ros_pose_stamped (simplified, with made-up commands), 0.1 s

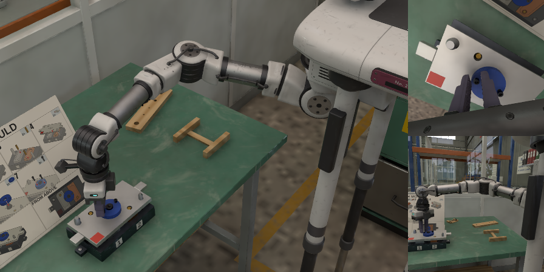R 545 539 889, 1 1 -100, 67 -74 0, 18. Base. Camera -254 1119 1935, 48 -60 -64, -78 -62 0
pose: {position: {x: 0.5452, y: 0.5390, z: 0.8893}, orientation: {x: -0.933, y: -0.359, z: -0.007, w: 0.004}}
gripper: {position: 0.0176}
base: {forward: 0.0000, left: 0.0000, turn_left: 0.000}

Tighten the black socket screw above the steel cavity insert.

pose: {position: {x: 0.5432, y: 0.5399, z: 0.8893}, orientation: {x: -0.845, y: -0.534, z: -0.008, w: 0.002}}
gripper: {position: 0.0225}
